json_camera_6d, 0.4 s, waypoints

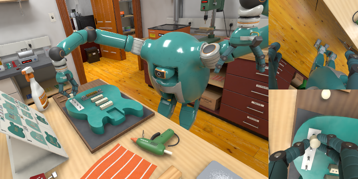R -360 28 927, 11 87 48, 58 -45 68, 12, tips 0 -14 145, 12 15 146, -12 16 146. L 386 -78 608, 11 87 47, -99 3 16, 126, tips 0 75 145, 12 -74 147, -12 -74 147. Base. Camera 1397, -11 -87 -48
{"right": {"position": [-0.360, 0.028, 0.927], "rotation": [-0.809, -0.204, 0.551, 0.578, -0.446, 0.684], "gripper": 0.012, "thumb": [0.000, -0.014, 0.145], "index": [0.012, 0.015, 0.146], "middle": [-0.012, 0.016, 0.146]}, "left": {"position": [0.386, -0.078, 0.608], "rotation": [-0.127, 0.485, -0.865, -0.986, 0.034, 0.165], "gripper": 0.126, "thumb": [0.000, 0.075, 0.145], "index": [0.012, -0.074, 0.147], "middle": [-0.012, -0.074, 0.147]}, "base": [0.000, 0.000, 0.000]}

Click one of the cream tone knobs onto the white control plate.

{"right": {"position": [-0.359, 0.036, 0.930], "rotation": [-0.809, -0.204, 0.551, 0.578, -0.446, 0.684], "gripper": 0.000, "thumb": [0.000, 0.000, 0.138], "index": [0.012, 0.005, 0.142], "middle": [-0.012, 0.003, 0.142]}, "left": {"position": [0.386, -0.078, 0.608], "rotation": [-0.127, 0.485, -0.865, -0.986, 0.034, 0.165], "gripper": 0.126, "thumb": [0.000, 0.075, 0.145], "index": [0.012, -0.074, 0.147], "middle": [-0.012, -0.074, 0.147]}, "base": [0.000, 0.000, 0.000]}
